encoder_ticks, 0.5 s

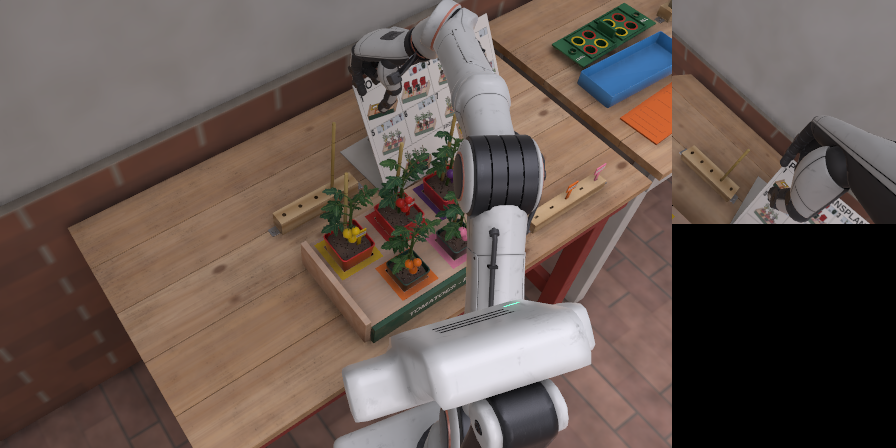R joints 20 36 73 23 53 -77, 791 -147 1103, 6 2 -100, 93 37 6, 22, tips 21 36 176, 22 97 178, 9 61 105, -14 57 94, -30 56 85. Torso joints 595. Base. Camera -153 314 2119, 54 -22 -82, -37 -93 0
2278,2452,2879,2313,2651,1177,22,21,36,176,22,97,178,9,61,105,-14,57,94,-30,56,85,595,0,0,2048

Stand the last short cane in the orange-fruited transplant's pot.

2254,2505,2821,2313,2630,1205,22,22,36,176,21,97,178,9,62,104,-14,57,94,-30,55,84,595,0,0,2048
